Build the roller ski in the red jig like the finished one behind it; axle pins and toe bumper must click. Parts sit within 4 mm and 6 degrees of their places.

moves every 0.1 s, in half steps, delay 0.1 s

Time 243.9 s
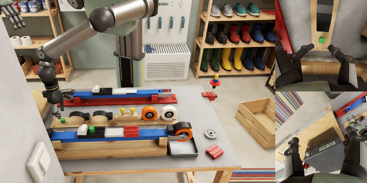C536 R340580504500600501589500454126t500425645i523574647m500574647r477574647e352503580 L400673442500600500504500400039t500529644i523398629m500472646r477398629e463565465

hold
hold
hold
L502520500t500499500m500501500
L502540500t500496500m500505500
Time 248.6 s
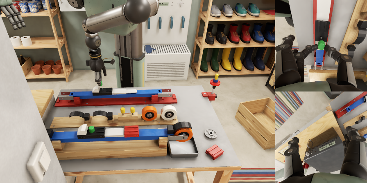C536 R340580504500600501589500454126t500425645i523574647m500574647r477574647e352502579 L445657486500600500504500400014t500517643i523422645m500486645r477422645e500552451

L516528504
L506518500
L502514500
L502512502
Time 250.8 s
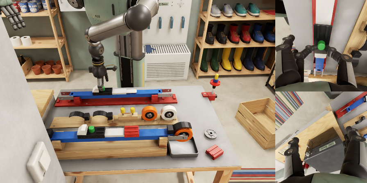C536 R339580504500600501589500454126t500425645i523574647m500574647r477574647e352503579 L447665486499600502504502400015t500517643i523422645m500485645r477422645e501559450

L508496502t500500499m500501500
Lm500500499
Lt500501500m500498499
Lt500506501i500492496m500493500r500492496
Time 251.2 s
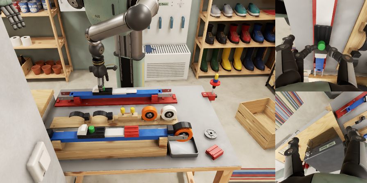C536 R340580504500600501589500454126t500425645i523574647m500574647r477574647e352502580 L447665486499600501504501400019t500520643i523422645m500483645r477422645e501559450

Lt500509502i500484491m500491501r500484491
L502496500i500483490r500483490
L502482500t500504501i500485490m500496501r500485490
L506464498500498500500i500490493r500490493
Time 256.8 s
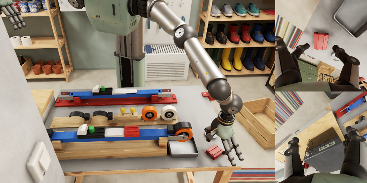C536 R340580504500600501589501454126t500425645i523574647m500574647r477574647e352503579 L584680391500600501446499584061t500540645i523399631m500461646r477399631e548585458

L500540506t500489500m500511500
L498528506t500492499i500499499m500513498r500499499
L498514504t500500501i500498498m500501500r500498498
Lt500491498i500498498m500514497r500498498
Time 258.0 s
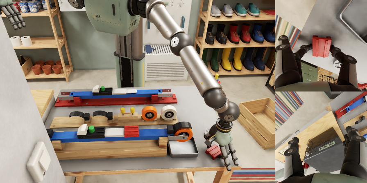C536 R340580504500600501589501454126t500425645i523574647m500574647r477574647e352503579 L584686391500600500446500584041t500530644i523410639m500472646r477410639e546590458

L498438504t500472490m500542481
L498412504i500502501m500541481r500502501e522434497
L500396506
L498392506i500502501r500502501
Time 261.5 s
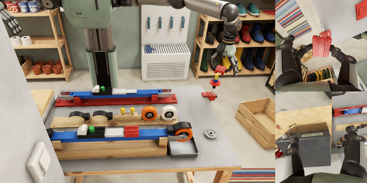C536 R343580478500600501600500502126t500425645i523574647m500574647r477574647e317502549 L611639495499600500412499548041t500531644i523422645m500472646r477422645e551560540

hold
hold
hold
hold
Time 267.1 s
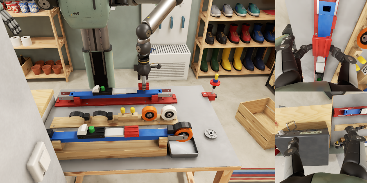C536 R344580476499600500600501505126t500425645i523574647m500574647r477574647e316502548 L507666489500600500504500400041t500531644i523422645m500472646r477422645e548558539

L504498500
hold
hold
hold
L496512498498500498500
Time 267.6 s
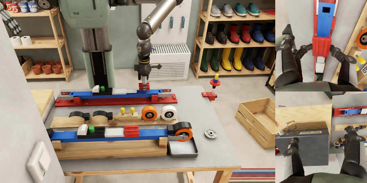C536 R344580476499600500600501505126t500425645i523574647m500574647r477574647e316502548 L508666489500600500504500400041t500531644i523422645m500472646r477422645e548558539

L494526494496500498500e496528490
L490528496
L484522498
L476510499
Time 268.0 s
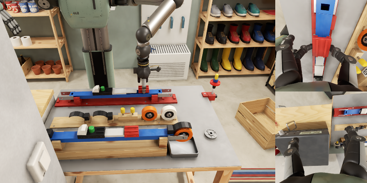C536 R344580476499600500600501505126t500425645i523574647m500574647r477574647e316502548 L507671488501600499505499400041t500531644i523422645m500472646r477422645e547562537

L472502501
L480500503
hold
hold
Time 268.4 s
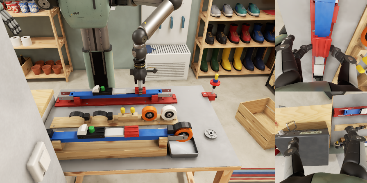C536 R343580476500600500600500505126t500425645i523574647m500574647r477574647e316502548 L502672488501600499505499400041t500531644i523422645m500472646r477422645e545562534

hold
L478500501
L458500501
L448500498498500498500
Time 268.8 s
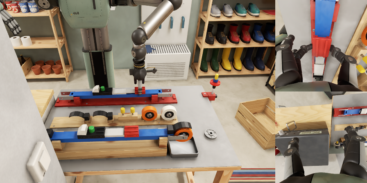C536 R344580476499600500600501505126t500425645i523574647m500574647r477574647e316502548 L499672487501600499504499400041t500531644i523422645m500472646r477422645e543563532

L450500499
L462500501500500500500
L476500501
L482500501
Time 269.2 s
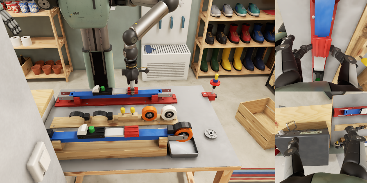C536 R343580476500600500600500505126t500425645i523574647m500574647r477574647e316502548 L490672487501600499504498400041t500530644i523422645m500472646r477422645e539563527

L486500502
L490500502
hold
hold
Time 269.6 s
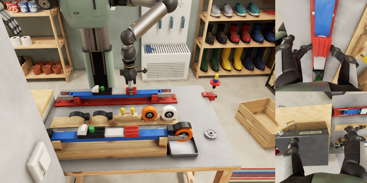C536 R344580476499600500600501505126t500425645i523574647m500574647r477574647e316502548 L489672487502600499505498400041t500531644i523422645m500472646r477422645e538563527

hold
L496500502t500487497m500520494
L500500502t500501500m500501500
L500500502m500500501
L500500502m500500501
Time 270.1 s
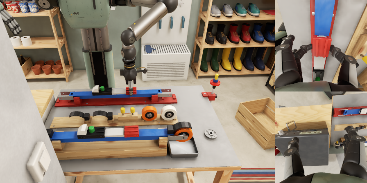C536 R344580476499600500600501505126t500425645i523574647m500574647r477574647e316502548 L489672487501600498505498400044t500532644i523422645m500470646r477422645e538563527

Lt500501500m500500499
Lm500500499
Lt500505500i500498499m500496499r500498499
L502496504t500509500i500488493m500491500r500488493
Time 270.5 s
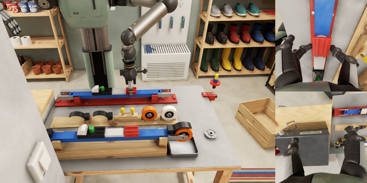C536 R343580476499600500600500505126t500425645i523574647m500574647r477574647e316502548 L489672487501600498504498400048t500534644i523422645m500468646r477422645e538563527

L500480502i500483491m500492500r500483491
L502462498t500504500i500484490m500496500r500484490
L515444476i500488491r500488491e498466502
L531436451t500498501i500492493m500502501r500492493
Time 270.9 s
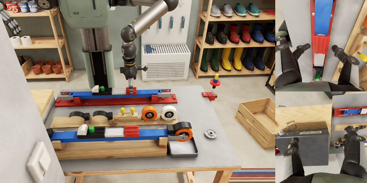C536 R344580476499600500600500505126t500425645i523574647m500574647r477574647e316502548 L491665485501600498505498400062t500540644i523405636m500461646r477405636e539559528

L546446423502500500500t500495501m500505501
L557460404m500505500
L561466396t500495500m500505500
L561470396500500500500t500489498i500498498m500516497r500498498
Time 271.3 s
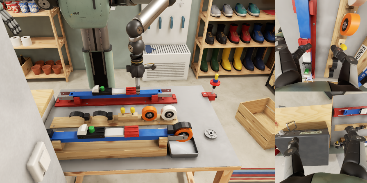C536 R344580476499600500600501505126t500425645i523574647m500574647r477574647e316502548 L502655465501600499504499400052t500536645i523400632m500466647r477400632e535555525

L561480400t500499500i500497497m500501500r500497497
L555496410500500500500t500501500i500496496m500498500r500496496
L532518447t500503501i500496496r500496496
L511534482t500501500i500497498
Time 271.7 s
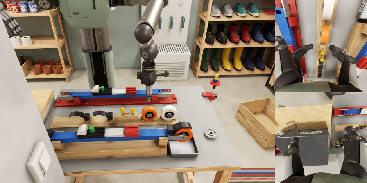C536 R344580476499600500600501505126t500425645i523574647m500574647r477574647e316502548 L513654446500600501504501400047t500533645i523401632m500469646r477401632e523557516

L502532500
L500518504i500497497
L500506504
L500502504i500499499
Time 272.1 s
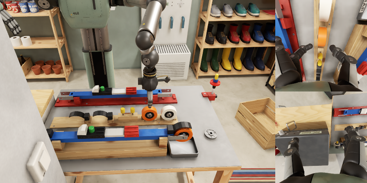C536 R344580476499600500600500505126t500425645i523574647m500574647r477574647e316502548 L514659446501600500504500400048t500534645i523398629m500468646r477401632e522560515

hold
L500500502
hold
hold
L500522500500498502500t500498500m500501500r500497497
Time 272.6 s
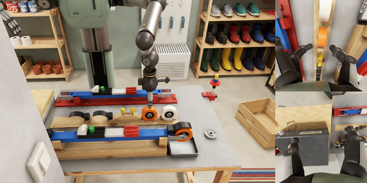C536 R344580476500600501600500505126t500425645i523574647m500574647r477574647e316502548 L514660446501600500504500400048t500534645i523398629m500468646r477401632e522560515

L502546498t500495500m500505500
L500554500t500492500m500508500
L500546500t500489500m500510500
L500526502t500496499m500505499
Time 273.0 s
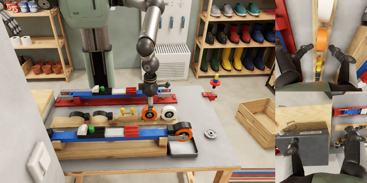C536 R344580476499600500600500505126t500425645i523574647m500574647r477574647e316502548 L514669445500600500505500400037t500528645i523398629m500474646r477401633e519567513

L500506504t500483494i500504503m500524491r500498498
Lt500498500i500499500m500499500r500496496
Lt500494499i500500501m500508498r500496497
Lt500478491i500503503m500531485r500498498
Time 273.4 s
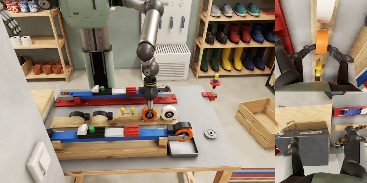C536 R344580476499600500600500505126t500425645i523574647m500574647r477574647e316502548 L514671445500600500505500400027t500523644i523399630m500479645r477402633e519568513

Lt500465481i500506505m500549467r500502502
Lt500463477i500508507m500551461r500506505
Lt500462478i500506505m500552461r500506505
Li500504503r500506505
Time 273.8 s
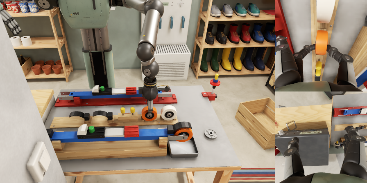C536 R344580476499600501600500505126t500425645i523574647m500574647r477574647e316502548 L514671445500600500505500400023t500521643i523406636m500480645r477404635e519568513

Li500504503r500505504
Lr500504503
L498496504
hold
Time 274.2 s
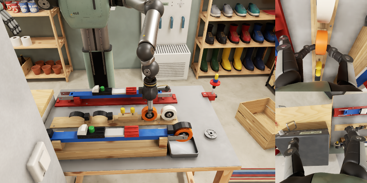C536 R344580476499600500600500505126t500425645i523574647m500574647r477574647e316502548 L514671445500600500505500400023t500520643i523410639m500480645r477410639e519568513

L500496504
hold
hold
L500482504e494488498
L500464504e500476498
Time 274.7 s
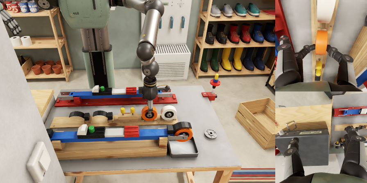C536 R344580476499600500600500505126t500425645i523574647m500574647r477574647e316502548 L514671445500600500505500400023t500520643i523410640m500480645r477410640e520567514

L500434504
L504412510
L525410539
L546426569
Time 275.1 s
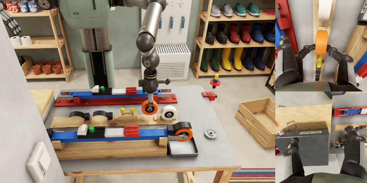C536 R343580476500600501600500505126t500425645i523574647m500574647r477574647e316502548 L515656447500600500505500400023t500520643i523410640m500480645r477410640e526556518

L561458592
L569486602
L571500606
L569502604e565502586
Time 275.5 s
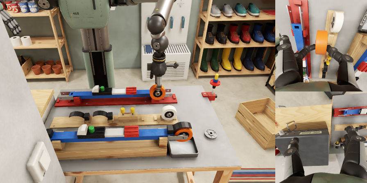C536 R344580477500600500600500505126t500425645i523574647m500574647r477574647e316502548 L529649467500600499505499400023t500520643i523410640m500480645r477410640e546553537

L567502604
L559504594500502500500
L540516565
L519528533
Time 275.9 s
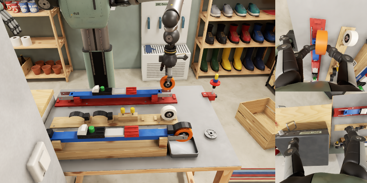C536 R344580476499600500600501505126t500425645i523574647m500574647r477574647e316502548 L543651487499600499505499400023t500520643i523410640m500480645r477410640e558556556

L504526510
L498516502
L496504500
L498500502
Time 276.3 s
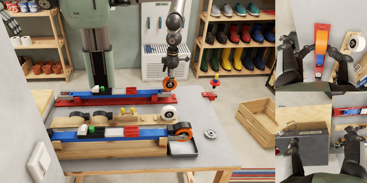C536 R344580476499600501600501505126t500425645i523574647m500574647r477574647e317502548 L544656489499600500504500400023t500520643i523410640m500480645r477410640e558558557

hold
hold
hold
hold
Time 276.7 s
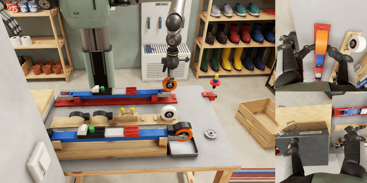C536 R344580477499600500600501505126t500425645i523574647m500574647r477574647e316502548 L544656490500600500504500400023t500520643i523410640m500480645r477410640e558558556

hold
hold
hold
L498510502
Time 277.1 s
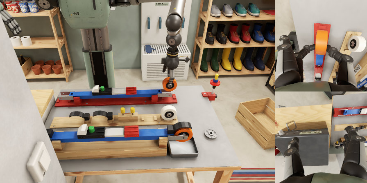C536 R344580476499600501600501505126t500425645i523574647m500574647r477574647e316502548 L544656489500600500504500400023t500520643i523410640m500480645r477410640e558558556

L496524498
L496532498
L498534500
L498536502
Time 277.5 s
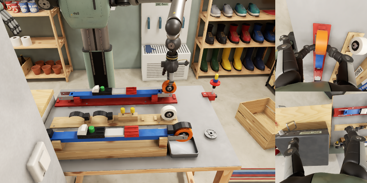C536 R344580476499600500600501505126t500425645i523574647m500574647r477574647e316502548 L544663489500600500504500400023t500520643i523410640m500480645r477410640e557560554

L498534502
L498528502t500464479i500501501m500552460r500501501
L498522502
L498512504
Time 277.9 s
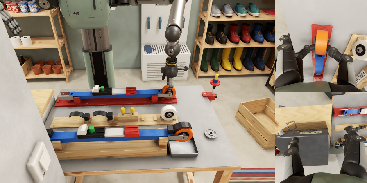C536 R344580476499600500600501505126t500425645i523574647m500574647r477574647e316502548 L544670489500600500504500400023t500520643i523411640m500480645r477412640e556562552

L498502502
hold
hold
L498502502t500480492m500532485
Lt500500501m500501500
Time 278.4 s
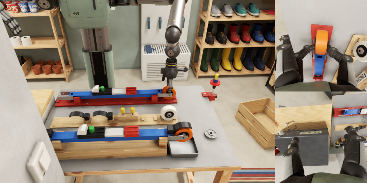C536 R344580476499600500600501505126t500425645i523574647m500574647r477574647e316502548 L544671489500600500504500400023t500521643i523412640m500480645r477412640e556563552

Lt500501500m500500501
hold
Lt500500499m500500499
Lt500500499m500500499
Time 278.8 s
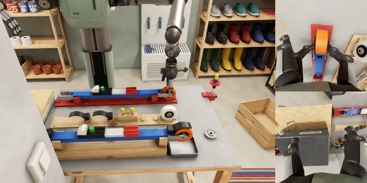C536 R344580476499600500600501505126t500425645i523574647m500574647r477574647e316502548 L544671489500600500504500400028t500523644i523412640m500478646r477412640e556563552

Lt500504500i500499499m500496500r500499499
L498496504t500508501i500493495m500493501r500493495
L498482504t500509501i500492494m500493501r500489492
L498464498t500506501i500492494
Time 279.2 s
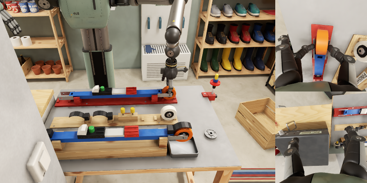C536 R344580476499600500600501505126t500425645i523574647m500574647r477574647e316502548 L544670489500600500504500400039t500529644i523407637m500472646r477406636e557562553

L497444478t500502501i500493494r500494495
L493436452t500502500i500493494m500498500r500495496
L488444422t500502500m500498500
L485458396m500498500r500497497
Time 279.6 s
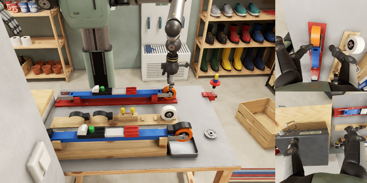C536 R344580477499600500600501505126t500425645i523574647m500574647r477574647e316502548 L543658478500600499504499400045t500532645i523399630m500469646r477399631e553558546

L483468387
L481470387500500498500
L483484395500500498500r500499499
L487502408
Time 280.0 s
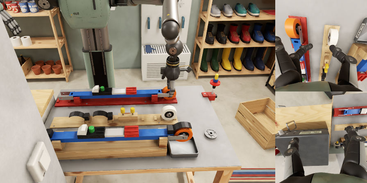C536 R344580476499600501600501505126t500425645i523574647m500574647r477574647e316502548 L540653454500600501504501400047t500533645i523398629m500468646r477398629e534558524

L492520446e422532438
L499532482e463526473
L504526502e490518492
L504516506e496514494
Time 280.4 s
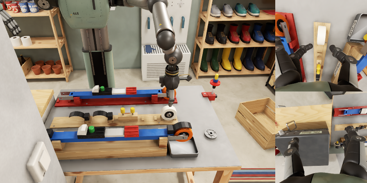C536 R343580476500600500600500505126t500425645i523574647m500574647r477574647e316502548 L538658446500600501504501400047t500533645i523398629m500468646r477398629e524563516

L502508506e494510496
hold
L498500502
hold
